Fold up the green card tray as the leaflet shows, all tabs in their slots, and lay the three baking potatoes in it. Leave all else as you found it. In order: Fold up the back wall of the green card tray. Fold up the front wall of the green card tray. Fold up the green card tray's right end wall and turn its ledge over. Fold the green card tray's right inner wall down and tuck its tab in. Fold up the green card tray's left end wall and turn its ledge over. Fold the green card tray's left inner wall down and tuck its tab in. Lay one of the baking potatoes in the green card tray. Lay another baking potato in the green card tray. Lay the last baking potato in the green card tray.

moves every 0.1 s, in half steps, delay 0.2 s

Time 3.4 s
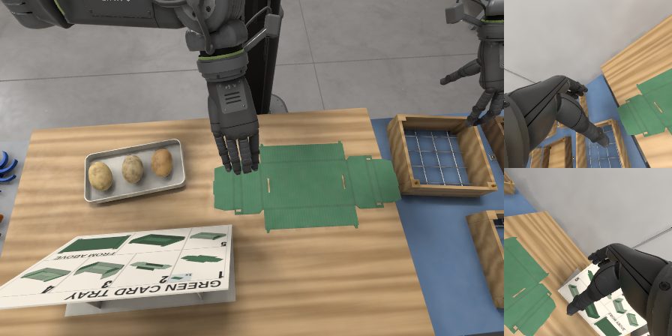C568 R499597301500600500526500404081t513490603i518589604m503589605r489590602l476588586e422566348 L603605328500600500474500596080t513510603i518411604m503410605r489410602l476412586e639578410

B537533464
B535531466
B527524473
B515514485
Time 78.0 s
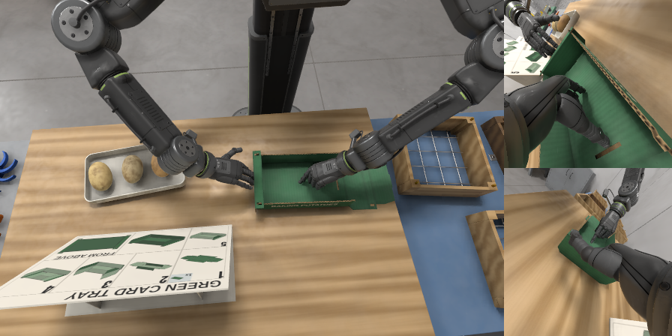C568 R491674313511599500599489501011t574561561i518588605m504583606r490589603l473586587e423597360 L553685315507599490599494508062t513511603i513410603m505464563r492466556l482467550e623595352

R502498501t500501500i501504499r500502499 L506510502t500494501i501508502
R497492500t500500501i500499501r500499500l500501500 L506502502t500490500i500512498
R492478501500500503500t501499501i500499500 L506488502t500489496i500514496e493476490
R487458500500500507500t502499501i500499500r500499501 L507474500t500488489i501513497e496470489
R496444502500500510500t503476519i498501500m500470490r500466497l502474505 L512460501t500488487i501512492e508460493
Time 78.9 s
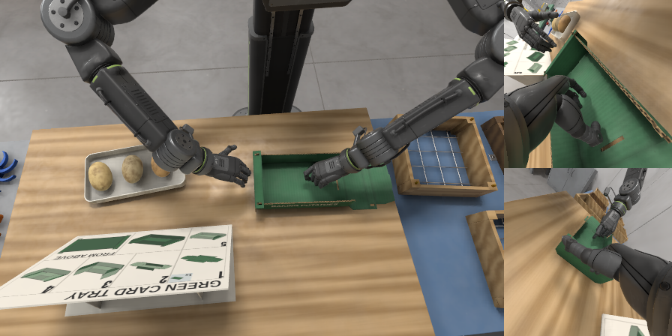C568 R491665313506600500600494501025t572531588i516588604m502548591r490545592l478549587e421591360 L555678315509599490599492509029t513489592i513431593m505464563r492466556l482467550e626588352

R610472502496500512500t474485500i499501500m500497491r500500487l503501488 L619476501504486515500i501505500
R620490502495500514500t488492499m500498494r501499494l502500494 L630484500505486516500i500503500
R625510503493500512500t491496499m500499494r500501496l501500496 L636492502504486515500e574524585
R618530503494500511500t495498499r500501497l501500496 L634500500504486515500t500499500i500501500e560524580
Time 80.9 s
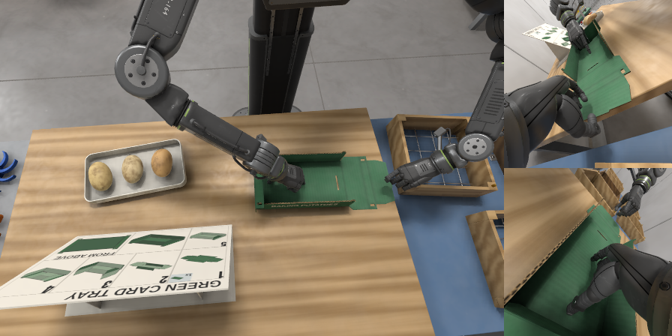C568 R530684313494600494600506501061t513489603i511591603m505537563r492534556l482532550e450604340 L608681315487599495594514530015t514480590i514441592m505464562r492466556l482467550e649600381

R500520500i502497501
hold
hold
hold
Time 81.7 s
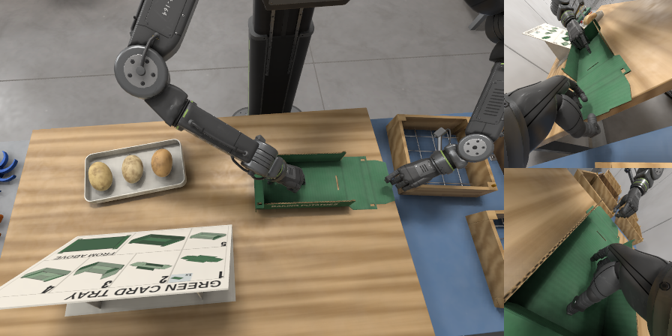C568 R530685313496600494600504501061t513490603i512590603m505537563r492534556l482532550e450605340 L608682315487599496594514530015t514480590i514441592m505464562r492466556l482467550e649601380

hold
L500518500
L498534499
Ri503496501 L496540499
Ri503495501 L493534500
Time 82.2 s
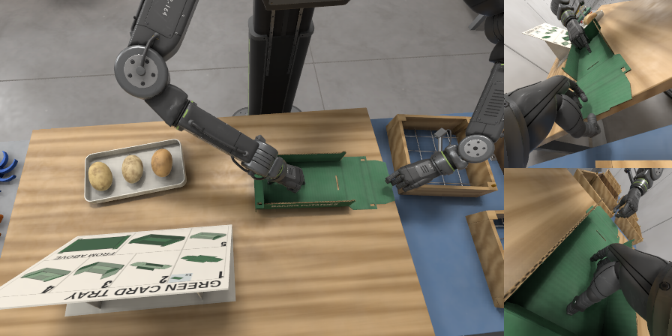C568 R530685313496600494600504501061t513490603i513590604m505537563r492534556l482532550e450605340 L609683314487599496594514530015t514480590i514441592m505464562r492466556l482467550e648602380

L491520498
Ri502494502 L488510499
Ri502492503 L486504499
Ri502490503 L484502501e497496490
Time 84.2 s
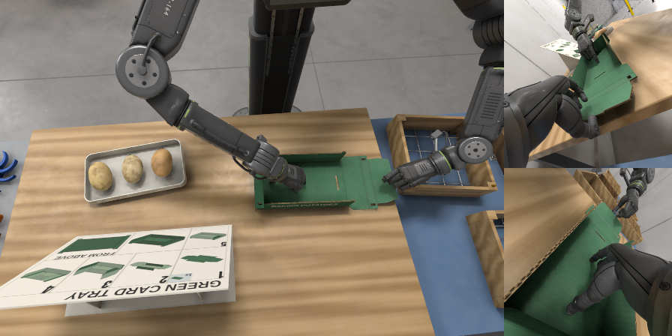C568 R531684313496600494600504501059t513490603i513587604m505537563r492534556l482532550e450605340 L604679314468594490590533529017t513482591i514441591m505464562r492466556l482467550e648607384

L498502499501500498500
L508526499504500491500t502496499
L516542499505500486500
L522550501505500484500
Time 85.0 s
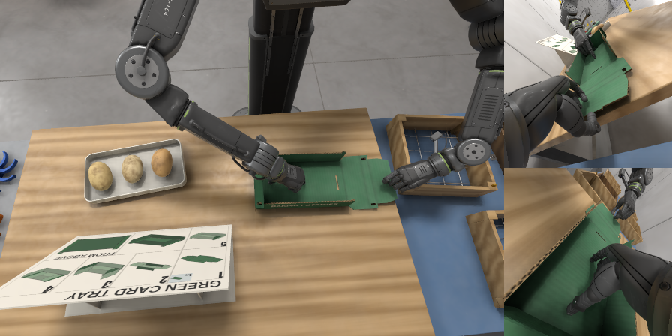C568 R531684313496600494600504501060t513489603i513588604m505537563r492534556l482532550e450605340 L607685314475597492592526530012t515478589i514441591m505464562r492466556l482467550e646609383

hold
Lt499502500
hold
hold
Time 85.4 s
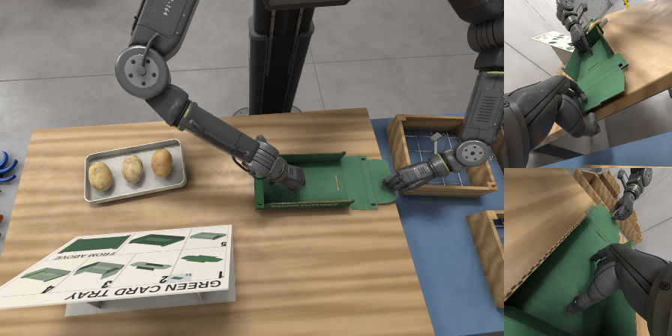C568 R531684313496600494600504501060t513489603i513588604m505537563r492534556l482532550e450605340 L608686314477597493592524530015t514480590i514441591m505464562r492466556l482467550e646609383

Ri502488503
hold
L498502499
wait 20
L497502500496500512500
L497504500491500526500
L497506500489500532500
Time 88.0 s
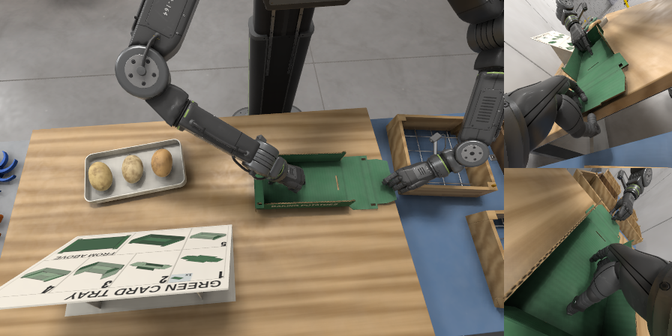C568 R531684313496600494600504501060t513489603i513588604m505537563r492534556l482532550e450605340 L607686314474596492592527529015t514480590i514441591m505464562r492466556l482467550e646610383

L494504501489500532500e474544508
L487504500493500522500
L480502500496500512500
L476498499
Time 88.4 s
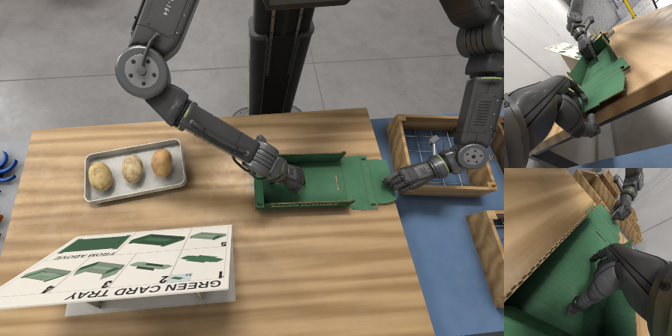C568 R531684313496600494600504501060t513489603i513587604m505537563r492534556l482532550e450605340 L606687314460591488587542528015t514480590i514441591m505464562r492466556l482467550e642616384

L474494498500500497500
L474486498502500494500
L475478496503500490500t500500501
L477470498504500488500
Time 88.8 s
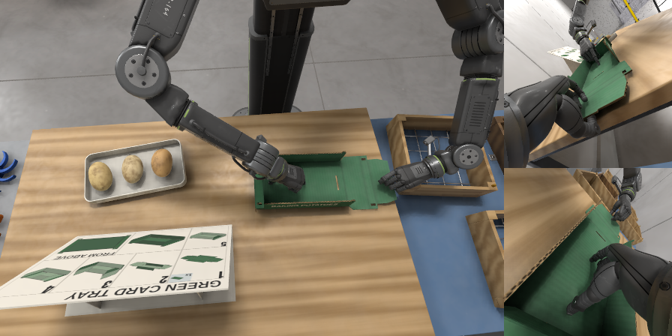C568 R531684313496600494600504501060t513489603i513587604m505537563r492534556l482532550e450605340 L602686314460591487586542527015t514480590i514441591m505464562r492466556l482467550e642616385

L474462498504500488500
L468454499
L461448499503500492500
L450442497503500492500t501499499
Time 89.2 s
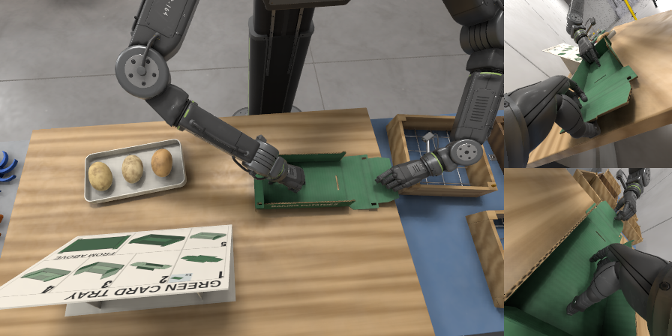C568 R531684313496600494600504501060t513489603i513587604m505537563r492534556l482532550e450605340 L598680314466593489589536528016t514481591i514441591m505464562r492466556l482467550e646612385

L438440496504500491500
L428440496503500490500
L421444496503500490500
L425454497503500490500
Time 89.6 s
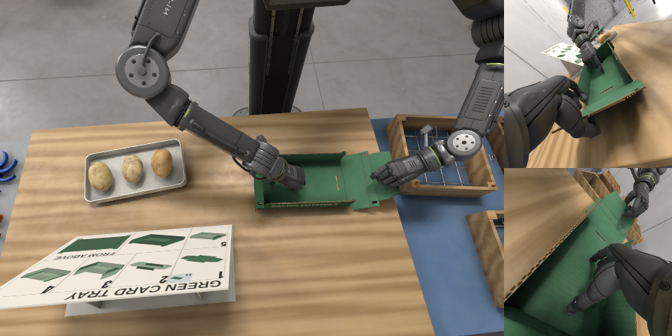C568 R531684313496600494600504501060t513489603i513587604m505537563r492534556l482532550e450605340 L588670313471595491591530529016t514481591i514441591m505464562r492466556l482467550e648606384

L438468496t500498500
L457482498
L478492499501500498500
L516498499502500497500l501500500
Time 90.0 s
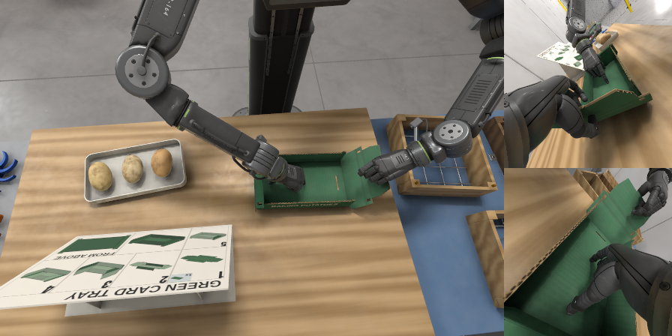C568 R531684313496600494600504501060t513489603i513587604m505537563r492534556l482532550e450605340 L580665313475597492592526529016t514481591i514441591m505464562r492466555l482467550e648603380

Ri503488503 L553502502503500492500t501497499
L580500503504500488500
L594496505506500485500
L605484503506500482500e526464519
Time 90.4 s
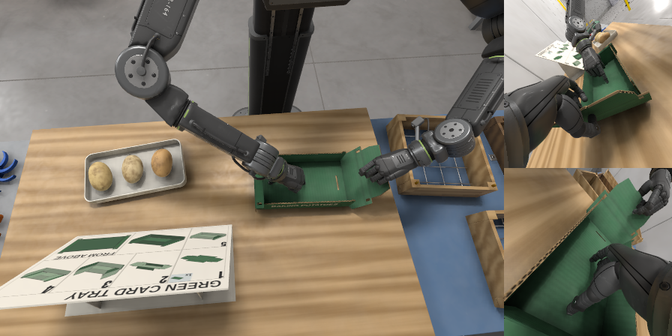C568 R531684313496600494600504501060t513489603i513588604m505537563r492534556l482532550e450605340 L587665313480598493593521530014t514479590i514441591m505464562r492466556l482467550e649601381

L609476504507500478500t500501500e526458519
L615474503508500476500e524456518
L609478504508500476500
L582486504
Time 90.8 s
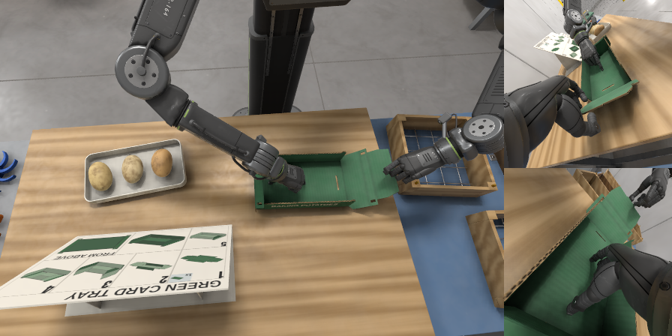C568 R531684313496600494600504501060t513489603i513588604m505537563r492534556l482532550e450605340 L602662314489599496595511530014t514479590i514441591m505464562r492466556l482467550e653595385

hold
hold
hold
hold
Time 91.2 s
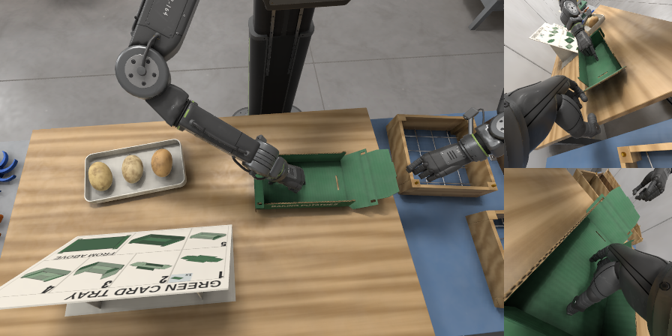C568 R531684313496600494600504501060t513489603i513587604m505537563r492534556l482532550e450605340 L613660315496600499595504530015t514480590i514441591m505464562r492466556l482467550e655593387

Ri502488503
hold
Lt511487504i504507503m499503504r500502505l501501505
Lt510481502i503504504m499498508r499498509l500498508
Lt510477498i502505503m499496510r499497510l498499508
Lt507477494i500499503m500495510r499496510l498497508
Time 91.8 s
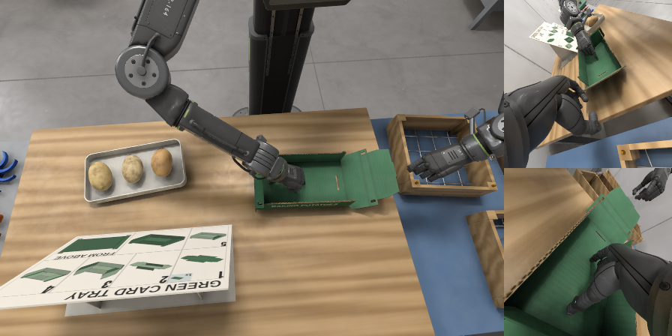C568 R531684313496600494600504501060t513489603i513587604m505537563r492534556l482532550e450605340 L613660315496600499595504530003t522471593i517445594m505465566r491467560l483468554e655592387

Lt506484496i500498503m500494510r499495510l498496508
Lt504491499i500497504m500492510r500494510l499495508
Lt503498502i500496503m499491509r500493509l500494508
Lt503501503i500496503m500490509r500492509l500493507
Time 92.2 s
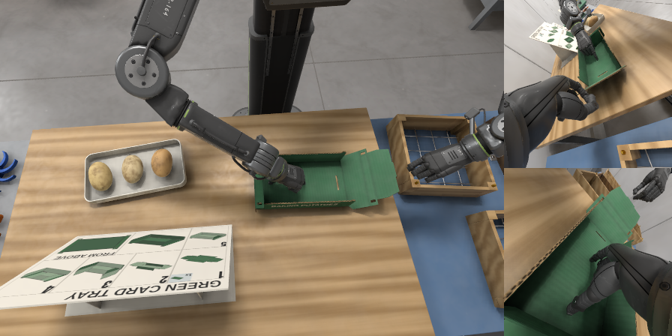C568 R531684313496600494600504501060t513489603i513587604m505537563r492534556l482532550e450605340 L613660315496600499595504530000t529449589i517443598m504457579r490462573l480463565e655592387

Lt503502504i500495503m500489508r500491508l500492507
Li500496503m500488507r500490508l500491506
Lt502501502i500495502m500487506r500489507l500493505
Lt503502502i500495502m500486505r500488506l500495504
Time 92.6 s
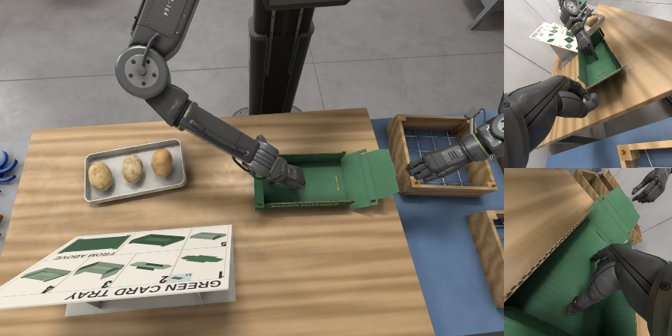C568 R531684313496600494600504501060t513489603i513587604m505537563r492534556l482532550e450605340 L613660315496600499595504530000t533450593i517438602m504444590r490451584l480454574e655592387

Lt504502502i500495502m500489504r500490505l500497504
Lt505502501i500495502m500492504r500492504l500497504
Lt505501500i500495502m500495504r500495504l500497503
L503502502501506498500t505500499i500494501m500496503r500496504l500497503
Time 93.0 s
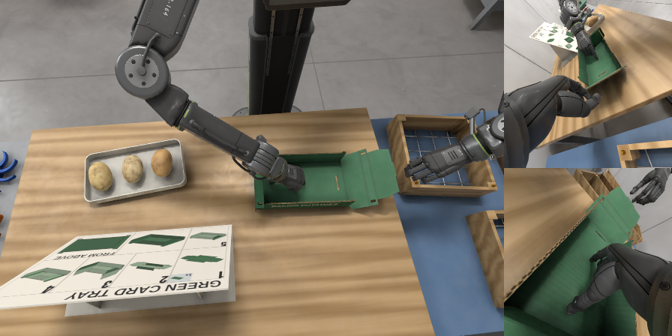C568 R531684313496600494600504501060t513489603i513587604m505537563r492534556l482532550e450605340 L613660315496600499595504530009t537452596i517431605m504429596r490438591l480448579e655592387

L512502511502518497500t505500498i500494500m500495503r500496503l500497503
L521502518501528496500t506500498i501493500m500495503r500496503l500497503
L525502524501536496500t506499498i500494500m499495503r500495503l500497503
L524514521501534496500t506499497i500496500m499495502r500495503l500496503
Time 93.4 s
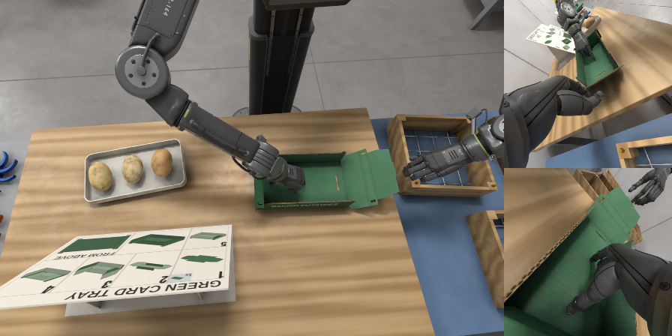C568 R531684313496600494600504501060t513489603i513588604m505537563r492534556l482532550e450605340 L615660316498600499597502523016t543452594i517423606m504423601r490433596l480444583e655593386

L518534516t506499497i500495500m500495502r500495503l500496502
L504550508t508499494i500495499m500495502r500495502l500496502
L486552502501504498500t515496488i500494499m500495502r500495502l501495502
L471540498t517493484i500495499m500495501r500495502
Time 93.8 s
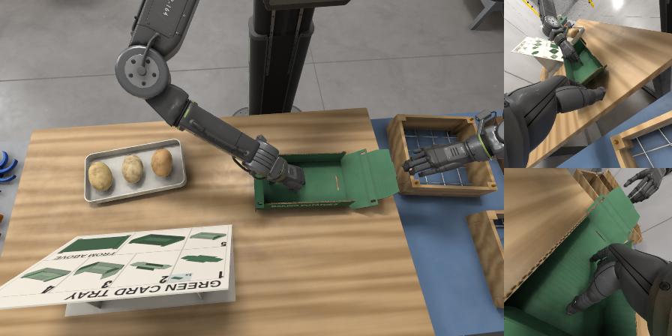C568 R531684313496600494600504501060t513489603i513587604m505537563r492534556l482532550e450605340 L618665319499600500600501508022t554451588i517416606m503416604r490425600l478438587e654594385

L458520499t516492481m500495501r500495501l502495501
L451500499t512491481r500494501l502495501
L447482498t508493484r500494501l502495501e497490488
L441472496t504495489r500495501l502495501
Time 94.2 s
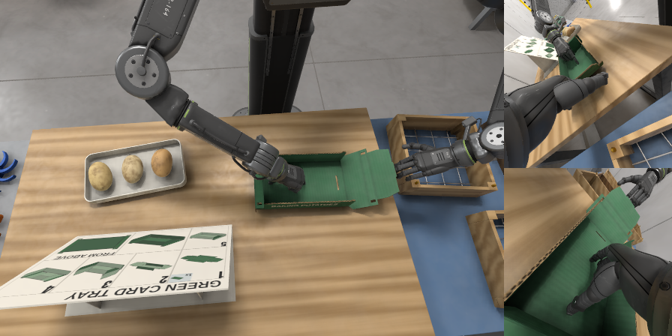C568 R531684313496600494600504501060t513489603i513587604m505537563r492534556l482532550e450605340 L612669319500600500600500508018t572442569i517411604m503411605r490419601l477433589e652597384

L435470497t502497493r499495500l502495500
L432474497t501498496r499495500l502494500
L432486497t500499499m500499499l502494499
L434498495t499500501r500498500l501494499
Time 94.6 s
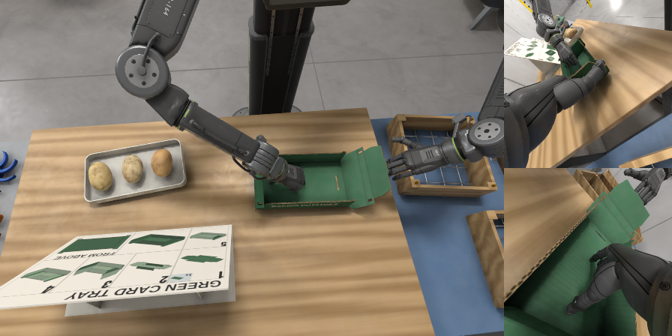C568 R531684313496600494600504501060t513489603i513587604m505537563r492534556l482532550e450605340 L601664319500600500600500508013t577437557i517411604m503410605r489411602l477425590e652595381

L438510496t500501501l501493498
L444518498500500497500t500501501m500500499l501494498
L450518497499500494500t500501502l500494497
L456514499500500490500m500499500l500495498
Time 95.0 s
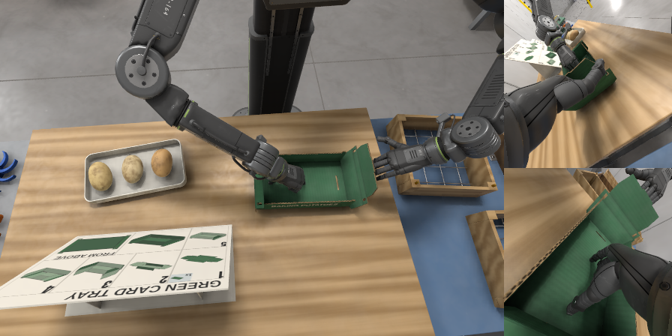C568 R531684313496600494600504501060t513489603i513587604m505537563r492534556l482532550e450605340 L592666318501600500600499508014t576438558i517411604m503411605r489410602l476417588e649597378

L457506498502500487500m500498501
Ri503488503 L462502497502500484500t500501501m500497502e481490466
L467502498502500481500t500501501m500496501
L472506497500500483500t500501501m500492500l501498499
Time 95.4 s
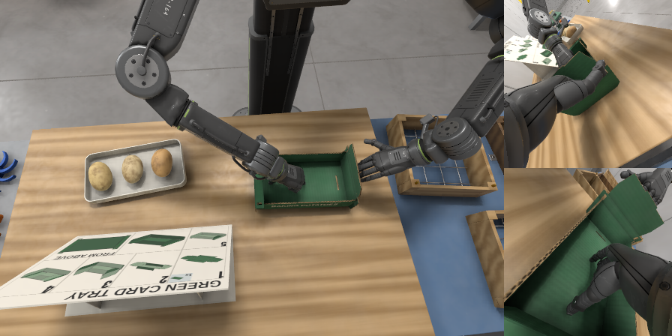C568 R531684313496600494600504501060t513489603i513587604m505537563r492534556l482532550e450605340 L586666318506600501599494508013t576438560i517411604m503413606r489410602l476414586e646597374

L478512499501500486500t499501502i500502501m499490498
L483520500i500503501m499486495r500497499
L486524499503502492500m499488495r500495499
L488526499502502494500t499500501i500497499m498488496r500493498
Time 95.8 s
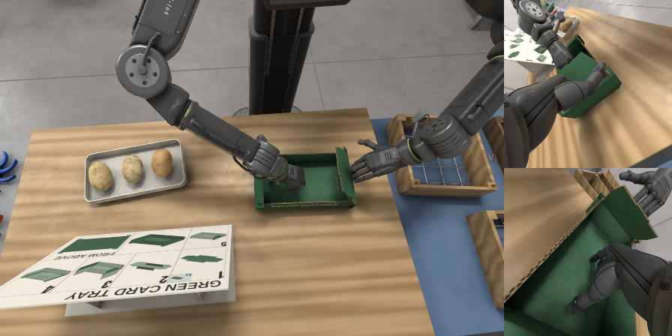C568 R531684313496600494600504501059t513489603i513587605m505537563r492534556l482532550e450605340 L584666318513599501599487509010t575439562i517417606m504416607r489412603l475412586e644596370

L488524499t499500501i500494498m498484496r500492498l501500500
Lt500500501i501491497m498482496r500498499
Lt500501501i501489496m499482496r500503501
Lt500500501i500489497r500505501
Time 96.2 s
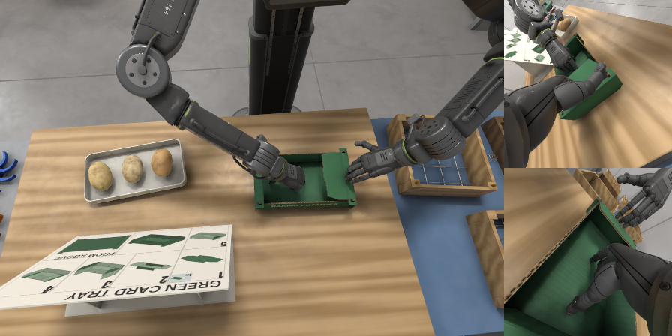C568 R531684313496600494600504501059t513489603i512587605m505537563r492534556l482532550e450605340 L582667317513599500599487508011t574439563i517419606m503413604r489405601l475412585e643596369

Lt500499499i500490498m501497500
Lt500499498i499492498m501508504
Lt500498497i499486496m501511504
L497518500t500498497i499482494m501510503
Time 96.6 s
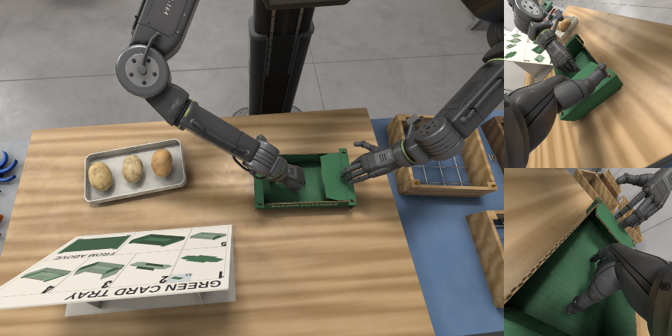C568 R531684313496600494600504501060t513489603i512587604m505537563r492534556l482532550e450605340 L582668317513599501599487508016t574439563i517421607m503400602r490410602l475412585e643597369

Lt500498497m501513502
Lt500499497i500489495m501516503
Li501502501
Li501506503m500512504
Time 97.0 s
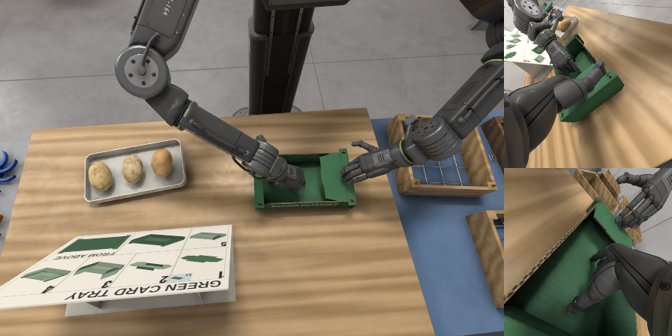C568 R530684313496600494600504501060t513489603i513588604m505537563r492534556l482532550e450605340 L580668317513599500599487508019t574437559i517403601m504408603r490410602l475412586e643597369

Lt500500501i501508504m500510504
Lm499508505
Lt500501502
Lt501502501m499509504
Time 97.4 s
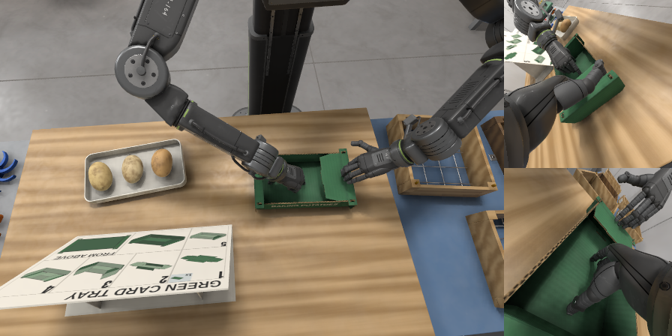C568 R530684313496600494600504501060t513489603i513589604m505537563r492534556l482532550e450605340 L580668317513599500599487508015t575437559i518410604m503409605r490410602l475412586e643597369

Ri504487503 Lt501502501m500511503
Lt501501501m500513502
Lm500514501
Lt500500501m500513501
Lt500501501m500513501
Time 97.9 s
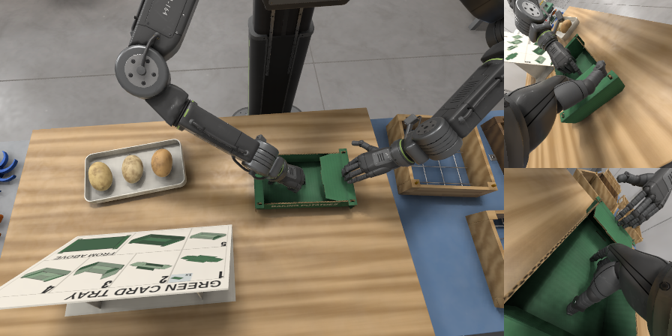C568 R530684313496600494600504501060t513489603i513589604m505537563r492534556l482532550e450605340 L580668317512599500599488508016t576439560i518410604m503409606r490410602l475412586e643597369

Lm500514501
Lt500500501m501515501
Lm501516502
Lm501514503
Lt500500499m501511504
Lm500509504
Lt500500499m500509505
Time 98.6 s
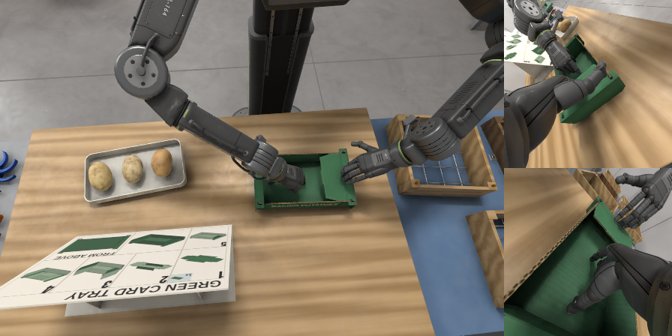C568 R530684313496600494600504501061t513489603i513589604m505537563r492534556l482532550e450605340 L580668317513599500599487508016t576439562i518410604m504410604r490410602l475412586e643597369

Ri503487503 Lt500499499
Lt499499499m499511504
Lm499513503
Lm499514501
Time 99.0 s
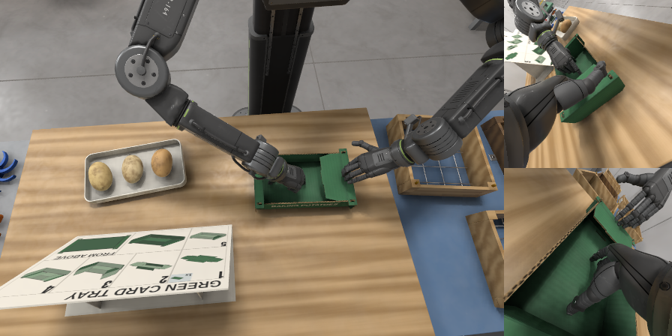C568 R530684313496600494600504501060t513489603i513588604m505537563r492534556l482532550e450605340 L580667317512599500599488508016t575439560i518410604m503408606r490410602l475412586e643597369

Lm499512501
Lt500500501m500510500
Lm500511500
Lm501512501
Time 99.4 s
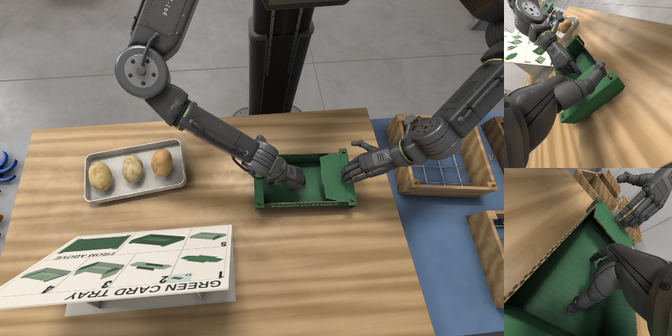C568 R530684313496600494600504501061t513489603i513589603m505537563r492534556l482532550e450605340 L580668317512599500599488508015t575438560i518410604m503409605r490410602l475412586e643597369

Lm501514502
Lt501500500m501513503
Lm501511504
Lt501500499m500508505
hold
Lt501501499m500508505
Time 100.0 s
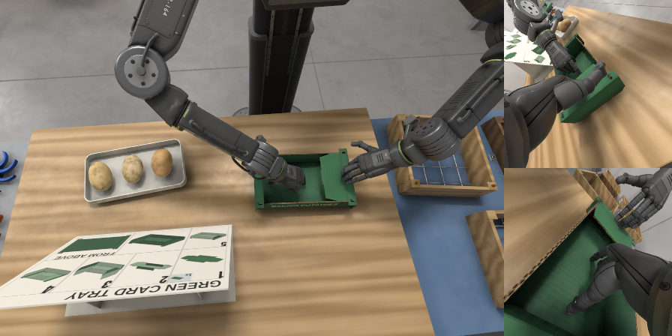C568 R530684313496600494600504501061t513489603i513589603m505537563r492534556l482532550e450605340 L580668317513599500599487508016t575438561i518410604m504409604r490410602l475412585e643597369

Lt501500500m500510504
Lm500512503
Lt500500501m500513501
Lt500501500m499511500
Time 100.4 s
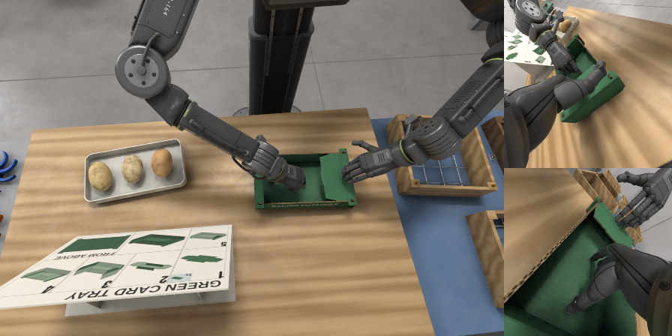C568 R530684313496600494600504501060t513489603i513589604m505537563r492534556l482532550e450605340 L580667317512599500599488508016t577438560i518410604m503409606r490410602l475412585e643597369

Lt500501501m499509500
Lt499501501m500511500
Lm500512501
Lt499500501m500514502
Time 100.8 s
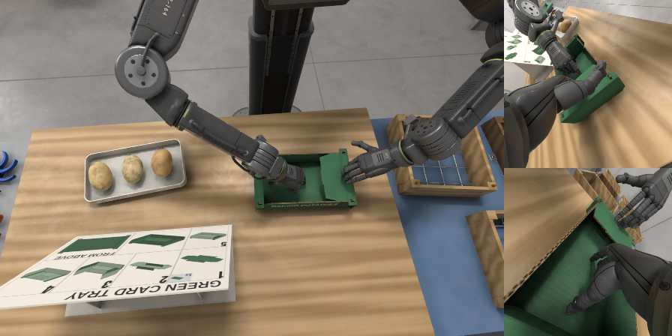C568 R530684313496600494600504501060t513489603i513589604m505537563r492534556l482532550e450605340 L580668317513599500599487508017t576439561i518410604m503409603r490410602l475412585e643597369

Lt499500501m500512504
Lt499500501m500509504
Lt499500501m501508505
Lt500501501
Lm501508505
